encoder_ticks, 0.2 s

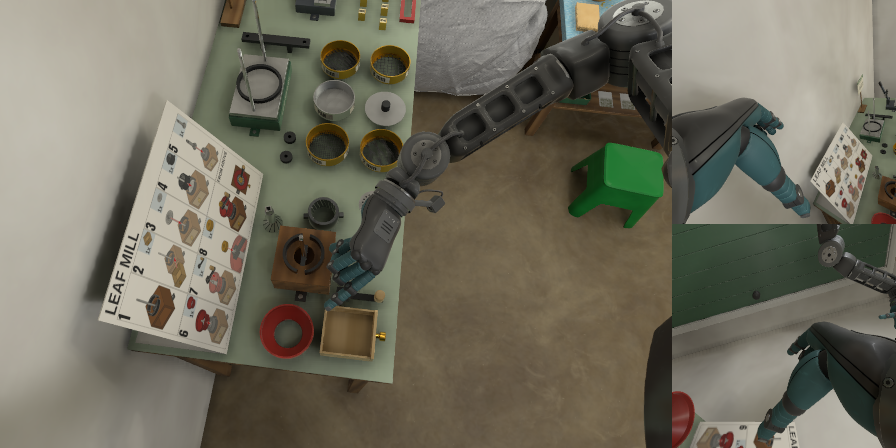R joints -4 74 -21 122 -41 21 59, 463 -205 298, 67 35 -66, -5 90 43, 72, tips 15 -12 123, 15 105 124, 6 43 75, -10 40 66. L joints 91 13 -35 63 70 -87 7, 650 40 703, 3 -33 -94, -77 60 -23, 96, tips 15 12 123, 21 -106 124, 4 -106 125, -13 -107 122. Torso joints 604. Camera 439 7 1022, 4 -38 -92, -99 -12 1
2005,2889,1807,3438,1577,2285,2717,72,15,-12,123,15,105,124,6,43,75,-10,40,66,3084,2192,1655,2766,2846,1055,2125,96,15,12,123,21,-106,124,4,-106,125,-13,-107,122,604

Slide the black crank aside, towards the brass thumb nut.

1931,2838,1835,3446,1619,2111,2833,71,15,-12,123,16,106,124,6,44,75,-10,40,67,3084,2192,1655,2766,2846,1055,2125,96,15,12,123,21,-106,124,4,-106,125,-13,-107,122,604
